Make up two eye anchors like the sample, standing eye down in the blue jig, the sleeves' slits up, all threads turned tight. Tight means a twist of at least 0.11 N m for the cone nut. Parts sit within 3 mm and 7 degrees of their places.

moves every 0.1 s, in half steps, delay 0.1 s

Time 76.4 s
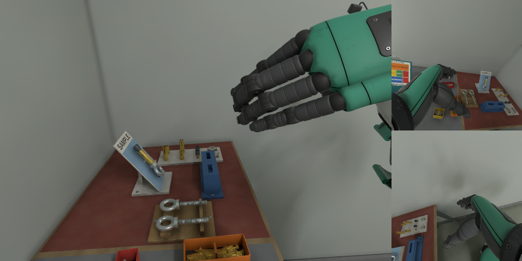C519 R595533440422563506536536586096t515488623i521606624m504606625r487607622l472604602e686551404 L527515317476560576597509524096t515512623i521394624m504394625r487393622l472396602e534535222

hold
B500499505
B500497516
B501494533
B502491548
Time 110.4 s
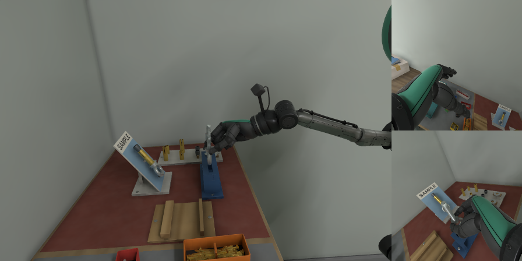C519 R505568403424554464458500591009t515529624i516562625m506545563r490543556l478542551e635567395 L533458285446560559578509562096t515512623i521394624m504394625r487393622l472396602e582487208

R501524498
R502530499
R500536500
R500536500e506496507
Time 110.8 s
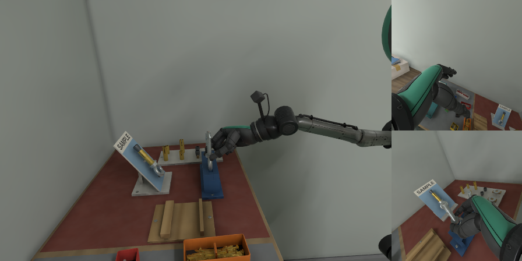C519 R505574403424554465458500591009t515529624i516562625m506545563r490543556l478542551e636566395 L533458285446560559578509562096t515512623i521394624m504394625r487393622l472396602e582487208

R500532500e506494517
R500526500e505494517
R500518500
R502508499i502484495
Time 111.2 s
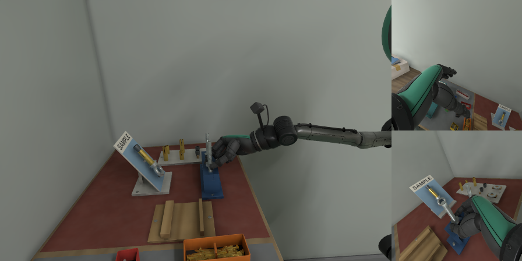C519 R505580403424554465458500591009t515529624i516562625m506545563r490543556l478542551e637565397 L533458286446560559578509562096t515512623i521394624m504394625r487393622l472396602e582487208

hold
hold
hold
R500500500t502513496i502487496
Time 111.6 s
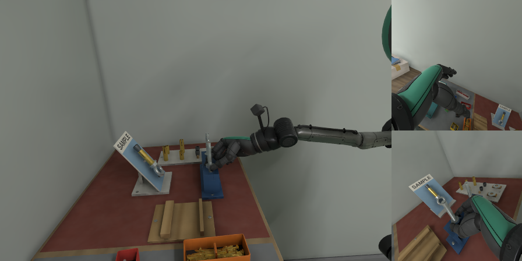C519 R505581403424554465458500591009t516530624i515563625m506545563r490543556l478542551e637565397 L533458285446560559578509562096t515512623i521394624m504394625r487393622l472396602e582487208

Rt501504499i501495499
Rt500499500i500501500
Rt500499500
Rt500499500i499502500
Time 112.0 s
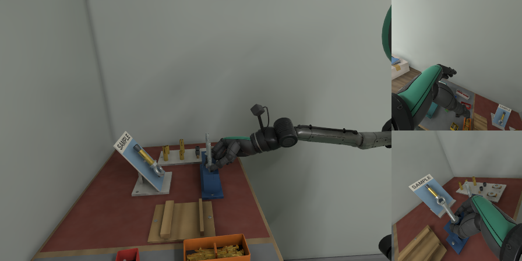C519 R505581403424554465458500591012t515528624i515564626m506545563r490543556l478542551e637565397 L533458285446560559578509562096t515512623i521394624m504394625r487393622l472396602e582487208

Rt500498500i499502500
Rt500496500i500504500
Rt500497500i500505500
Rt500499500
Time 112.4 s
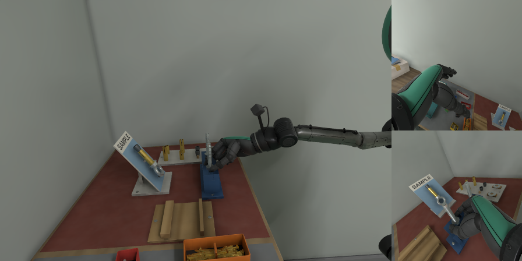C519 R505581403424554465458500591016t515526624i515568626m506545563r490543556l478542551e637565397 L533458285446560559578509562096t515512623i521394624m504394625r487393622l472396602e582487208

Rt500499500i500501500
R500500500
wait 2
R507494502t500494500i500507499m500499505r500499504l500498504
R514486507t500488500i500514499m500500506r500499503l500499503
R526474512501500498500t500483501i500517500m500500506r500498506l501498506
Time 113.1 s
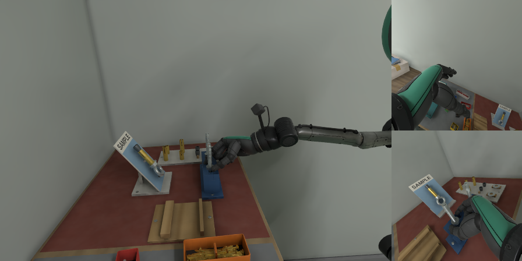C519 R506580403424554465458500591025t515520624i515576625m506544567r490542559l478540553e638565398 L533458285446560559578509562096t515512623i521394624m504394625r487393622l472396602e582487208

R534464518505502495500t500484500i500514500m500500506r500499504l501500503
R534454520514510484500m500499505l500500503
R526446522524516473500i500503500r500500502l500500502
R515438525534522462500r500500502
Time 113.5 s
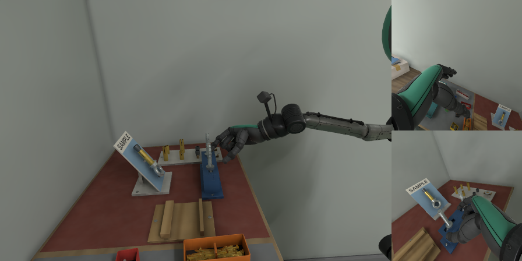C519 R513571408428565474463496593047t515504624i515589625m506544573r490541563l478540557e640564400 L534457285446560559578509562096t515512623i521394624m504394625r487393622l472396602e582487208

R506434530540526456500m500500501r500500502e401512532
R496432538542528454500r500500502l501500501
R491434544540526456500
R491446537530520465500
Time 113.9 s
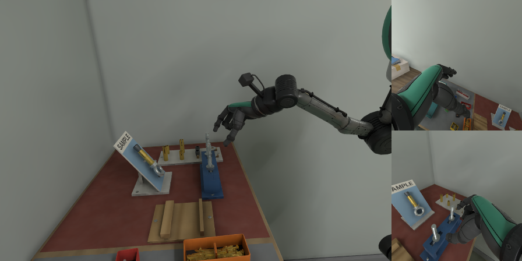C519 R514559416449586507476478595048t515504624i515590625m506544574r490541565l479540559e618565407 L533458285446560559578509562096t515512623i521394624m504394625r487393622l472396602e582487208

R494462526521514478500r500500501l500499501
R497480513512508489500
hold
hold
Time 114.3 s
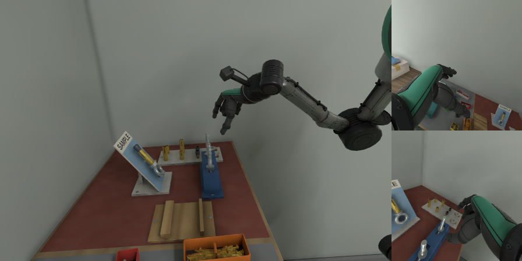C519 R514554420459589519480471594048t515504624i515590625m506544574r490540566l479539560e609563409 L533458285446560559578509562096t515512623i521394624m504394625r487393622l472396602e582487208

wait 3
Rm500500501
Rt500497501i502505501m499501512
Rt500491501i505511501m499512533
Rt500487499i506513499m499541546
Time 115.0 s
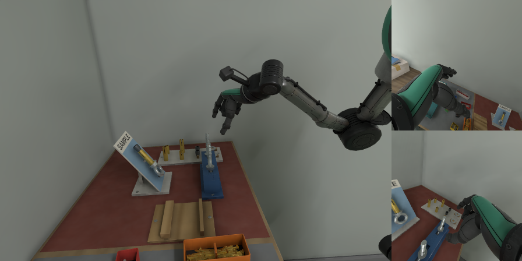C519 R514554420459589519480471594056t515500625i517596626m505545590r490540566l479539560e609563409 L533458285446560559578509562096t515512623i521394624m504394625r487393622l472396602e582487208

Rt500488498i507510498m501555535
Rm501543517
Ri502504499m501526502
hold
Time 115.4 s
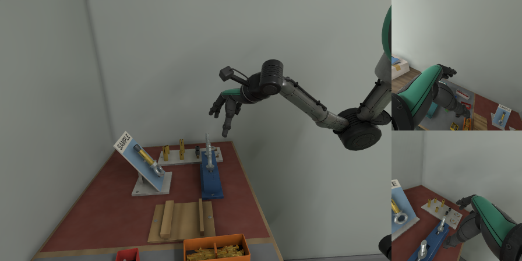C519 R514554420459589519480471594096t515488623i524606624m506600626r490540566l479539560e609563409 L533458285446560559578509562096t515512623i521394624m504394625r487393622l472396602e582487208

hold
Rm500502500
R500498508501500502500t500510501i500495501m500494500
R498496523503500505500t500516501i500489501m500488500
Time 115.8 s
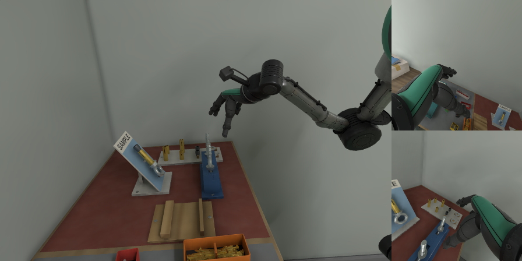C519 R513554421459589519480471594096t515490623i523604625m506604625r490540566l479539560e609563409 L533458285446560559578509562096t515512623i521394624m504394625r487393622l472396602e582487208

R494502549506500507500t500515501i500486501m500488500
R491512575508500506500t500513500i500489500m500488500e527488526
R488532588503500495500t500514500i500489500m500488500e520486528
R486556588495502481500t500513500i500489500m500488500e498486523
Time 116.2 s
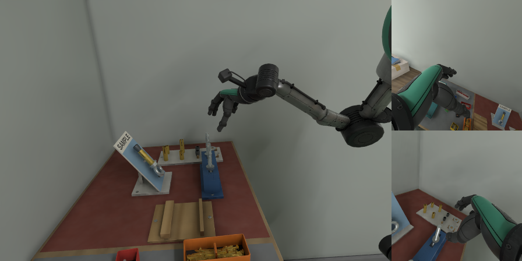C519 R512557434457588522480467592063t515510624i523588626m506588625r490540566l479539560e613561414 L534458285446560559578509562096t515512623i521394624m504394625r487393622l472396602e582487208

R485578578485502465500t500505500i500489500m500488500e472486518
R484590566477502452500t500503500i500496500m500495500
R486592551473500451500t500502500i500495500m500495500
R489586538476500457500t500499500i500498500m500499500
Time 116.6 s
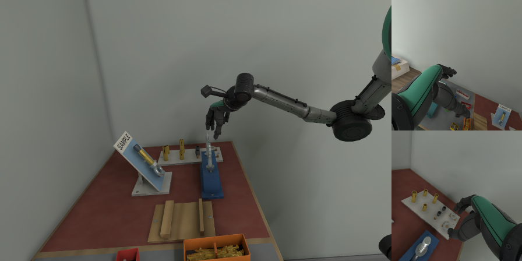C519 R509575447485598509474487596046t515517624i523578626m506578625r490540566l479539560e605558417 L533458285446560559578509562096t515512623i521394624m504394625r487393622l472396602e582487208

R492570525482500470500t500506499i500495499m500496499r500500499l500501499
R497548513492500484500t500501500i500498500m500499500r500499500l501500500
R499526504497500495500t500507499i500496499m500496499r500500499l500500499
Rt500499500i500501500m500501500r500500501l500500501
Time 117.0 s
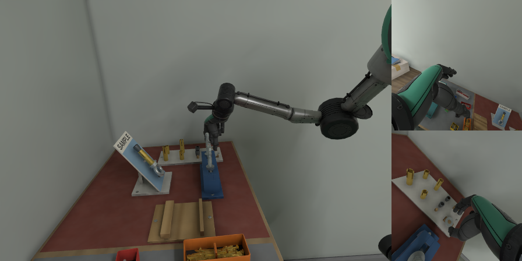C519 R509586451500600501473499596039t515520624i523574625m506574625r490540566l479539559e599557416 L533458285446560559578509562096t515512623i521394624m504394625r487393622l472396602e582487208

hold
hold
Rl501500500
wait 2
R501504502
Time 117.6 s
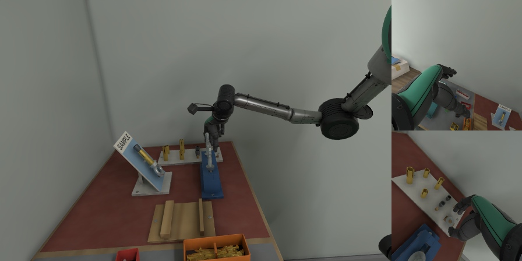C519 R509586451500600501474499596041t515519624i523575625m506576625r490540567l479539560e599557416 L533458285446560559578509562096t515512623i521394624m504394625r487393622l472396602e582487208

R501510502
R501520504
R501528502502500499500
R501532502
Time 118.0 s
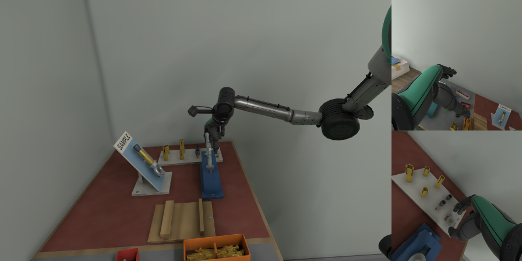C519 R509590451500600501474499596042t515519624i523575625m506576625r490540567l479539560e600558416 L533458285446560559578509562096t515512623i521394624m504394625r487393622l472396602e582487208

R502528499
R500518500
R500510500
R501504502
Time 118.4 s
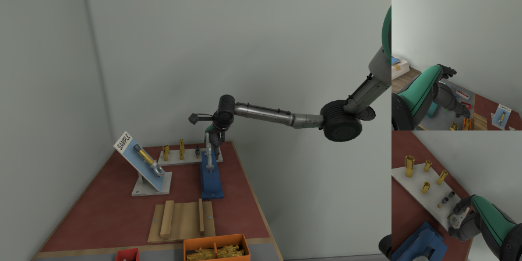C519 R509594451500600501474499596042t515519624i523575625m506576625r490540567l479539560e600558415 L533458285446560559578509562096t515512623i521394624m504394625r487393622l472396602e582487208

hold
R500500500
hold
Rt500502500i500498500m500498500
Rt500507500i500492500m500492500
Rt500505500i500495500m500495500
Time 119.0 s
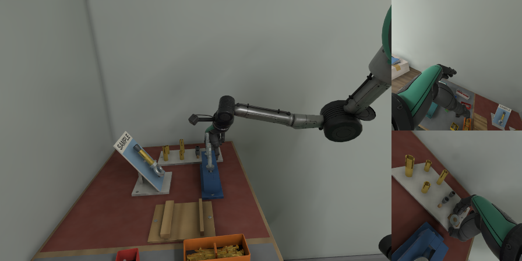C519 R509594451500600501474499596037t515520624i523572625m506573625r490540567l479539560e601558415 L533458285446560559578509562096t515512623i521394624m504394625r487393622l472396602e582487208

Rt500505500i500499500m500499500r500500498l500500499
Rt500509498i500497499m500498499r500500497l500500497
Rm500497499r500500497
Rt500507499r500500497l501500497
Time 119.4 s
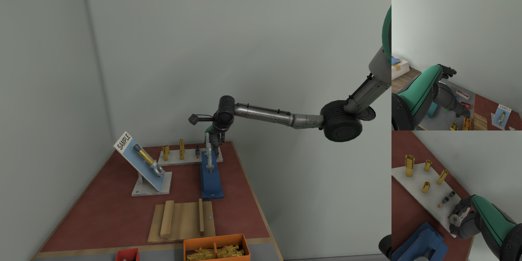C519 R509594451500600501474499596025t515529623i524568625m506569624r490540564l479539558e600558415 L533458285446560559578509562096t515512623i521394624m504394625r487393622l472396602e582487208

Ri500497500m500498500r500500497
Rm500498500r500500497l501501498
Rt501505500i499496500m500497500r500500497l500500498
Rt501505499i499495499l500500498
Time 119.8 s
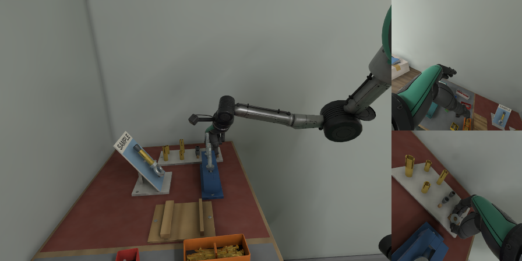C519 R509594451500600501474499596024t515529624i524568625m506568625r490540560l479540555e601558415 L533458285446560559578509562096t515512623i521394624m504394625r487393622l472396602e582487208

Rt501506499m500496499r500501497l500500498
Rt501507498i500495499l500501498
R500498500r500501498l500501498
R500488500r500501498
R500472500i499495499l500501499
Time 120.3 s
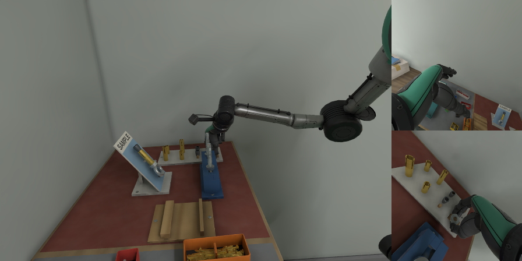C519 R509594451500600501474499596023t515529624i524567625m506567625r490541557l479541552e600558415 L533458285446560559578509562096t515512623i521394624m504394625r487393622l472396602e582487208

R499444498501500504500e500490515
R500420494504500507500r499502499
R501402487510500516500
R500396477514500523500
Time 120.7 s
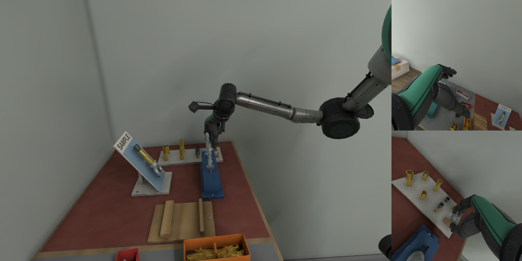C519 R509579450494600505474494596023t515529624i524567625m506567625r490543556l478541551e601557417 L533458285446560559578509562096t515512623i521394624m504394625r487393622l472396602e582487208

R500396467518500528500
R499406457515500527500
R493432442e489500497
R488460429498500501500
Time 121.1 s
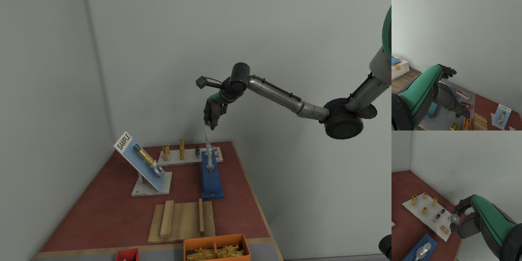C519 R508561442477596514476480595023t515529624i524567625m506567625r490543556l478541551e602557417 L534458285446560559578509562096t515512623i521394624m504394625r487393622l472396602e582487208

R484484430487500483500
R484498438479500468500
R486504456481498466500
R491502473485498475500e446494467
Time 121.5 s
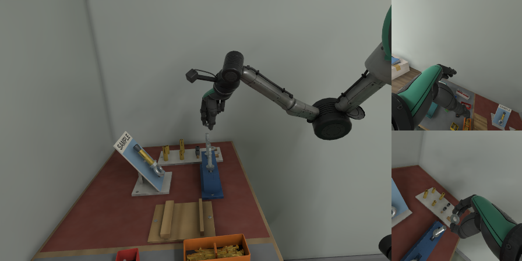C519 R506559429494600504474494596023t515529624i524567625m506567625r490543556l478541551e589555413 L533458285446560559578509562096t515512623i521394624m504394625r487393622l472396602e582487208

R497502488492500486500e469504467
hold
hold
hold
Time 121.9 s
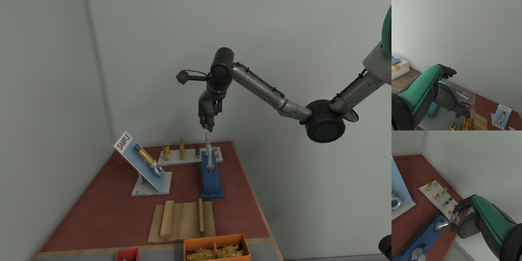C519 R506559427500600501474499596023t515529624i524567625m506567625r490543556l478541551e585555409 L533458285446560559578509562096t515512623i521394624m504394625r487393622l472396602e582487208

hold
hold
R500498500
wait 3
R499500498
R499502496
R498504494
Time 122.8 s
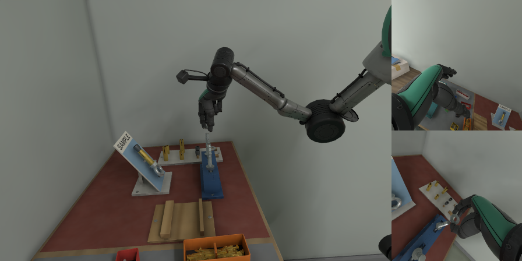C519 R505559427500600501474499596023t515529624i524567625m506567625r490543556l478541551e585555409 L533458285446560559578509562096t515512623i521394624m504394625r487393622l472396602e582487208

R496504493
R496506491
R497506490
R497506490
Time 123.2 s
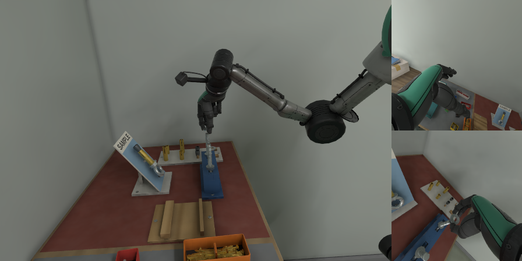C519 R505561426500600501474499596023t515529624i524567625m506567625r490543556l478541551e585556408 L533458285446560559578509562096t515512623i521394624m504394625r487393622l472396602e582487208

R497504490501500502500
R498504492
R499506496
R499506498
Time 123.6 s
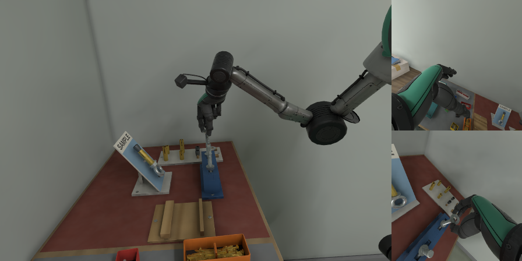C519 R504562424499600501474499596023t515529624i524567625m506567625r490543556l478541551e585556407 L533458285446560559578509562096t515512623i521394624m504394625r487393622l472396602e582487208

R500506500
R500506500
R500506500
R500504500
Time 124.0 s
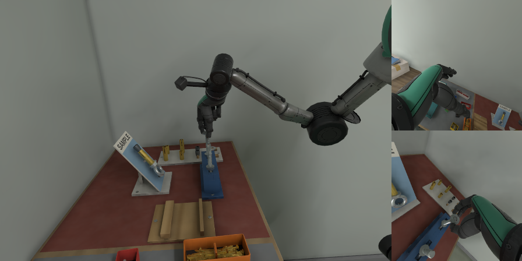C519 R504563424499600501474499596023t515529624i524567625m506567625r490543556l478541551e585557407 L533458285446560559578509562096t515512623i521394624m504394625r487393622l472396602e582487208

R500504500
hold
hold
hold
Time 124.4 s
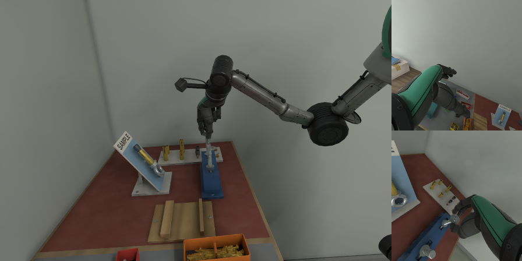C519 R504564424499600501474499596023t515529624i524567625m506567625r490543556l478541551e586557407 L533458285446560559578509562096t515512623i521394624m504394625r487393622l472396602e582487208

R500506500
R500512500
R500522500
R500530500
R500538500
